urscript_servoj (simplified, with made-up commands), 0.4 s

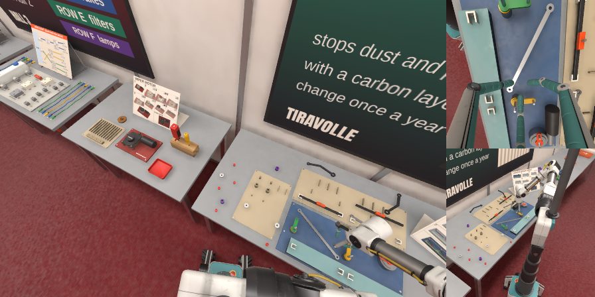R joints 10 109 -56 127 76 -43 88, 278 -541 100, 1 0 -100, 56 -83 1, 35, tips 0 -24 199, 21 12 199, -21 12 199. Torso joints 476. Base. Camera 44 -3 1179, 55 8 -83, 13 -99 -1
servoj([0.1794, 1.9010, -0.9763, 2.2177, 1.3323, -0.7531, 1.5292])
rq_move(204)
set_thumb([0.000, -0.024, 0.199])
set_index([0.021, 0.012, 0.199])
set_middle([-0.021, 0.012, 0.199])
set_torso([0.476])
set_base([0.000, 0.000, 0.0000])

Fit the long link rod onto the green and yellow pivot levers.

servoj([0.1016, 1.6842, -0.8385, 2.1810, 1.1861, -0.9107, 0.8559])
rq_move(203)
set_index([0.020, 0.011, 0.199])
set_base([0.000, 0.000, -0.0002])
